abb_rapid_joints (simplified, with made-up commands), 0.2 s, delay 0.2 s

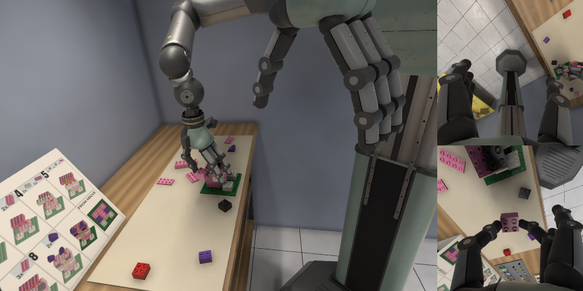R joints 79 69 -103 122 -72 -16 28, 377 -337 160, 0 -1 -100, -40 92 -1, 27, tips 0 -23 145, 23 78 145, 0 21 146, -23 79 145. L joints 132 19 -110 114 -69 34 -86, 440 50 453, 0 0 -100, 0 -100 0, 126, tips 0 76 145, 23 -74 147, 0 -74 147, -23 -74 147. Torso joints 885. Base. Camera 673 204 555, -50 -73 -46, -79 60 -11
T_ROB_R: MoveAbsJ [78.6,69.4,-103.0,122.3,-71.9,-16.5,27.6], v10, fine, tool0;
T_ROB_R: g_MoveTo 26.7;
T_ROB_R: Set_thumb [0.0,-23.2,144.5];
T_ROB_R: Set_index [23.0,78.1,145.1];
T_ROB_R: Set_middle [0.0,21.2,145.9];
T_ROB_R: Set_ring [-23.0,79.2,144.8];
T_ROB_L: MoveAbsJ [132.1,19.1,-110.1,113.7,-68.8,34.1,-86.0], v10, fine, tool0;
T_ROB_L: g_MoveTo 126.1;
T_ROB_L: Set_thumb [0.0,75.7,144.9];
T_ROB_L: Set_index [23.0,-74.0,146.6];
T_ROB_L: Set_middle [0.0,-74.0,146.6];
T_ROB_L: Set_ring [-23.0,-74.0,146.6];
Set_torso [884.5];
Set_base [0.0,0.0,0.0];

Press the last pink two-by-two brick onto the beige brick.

T_ROB_R: MoveAbsJ [75.0,86.7,-104.4,130.8,-68.1,-19.6,7.9], v400, fine, tool0;
T_ROB_R: g_MoveTo 12.0;
T_ROB_R: Set_thumb [0.0,-15.2,142.4];
T_ROB_R: Set_index [23.0,78.5,145.0];
T_ROB_R: Set_middle [0.0,8.6,141.6];
T_ROB_R: Set_ring [-23.0,78.6,145.1];
T_ROB_L: MoveAbsJ [132.1,19.1,-110.2,113.7,-68.8,34.0,-86.1], v10, fine, tool0;
